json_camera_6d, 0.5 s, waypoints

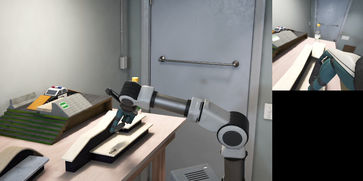R -72 143 1503, -42 81 41, 41 -24 88, 61, tips 15 -5 124, 15 97 125, 6 44 69, -10 41 60. Camera 607, 0 -97 -23
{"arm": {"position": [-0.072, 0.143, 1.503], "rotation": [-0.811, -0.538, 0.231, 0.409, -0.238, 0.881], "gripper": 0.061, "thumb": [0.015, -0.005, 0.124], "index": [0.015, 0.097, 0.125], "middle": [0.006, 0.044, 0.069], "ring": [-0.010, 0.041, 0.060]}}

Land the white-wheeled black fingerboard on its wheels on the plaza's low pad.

{"arm": {"position": [-0.086, 0.152, 1.481], "rotation": [-0.813, -0.535, 0.231, 0.403, -0.231, 0.886], "gripper": 0.046, "thumb": [0.015, 0.001, 0.125], "index": [0.015, 0.092, 0.126], "middle": [0.006, 0.044, 0.069], "ring": [-0.010, 0.041, 0.060]}}
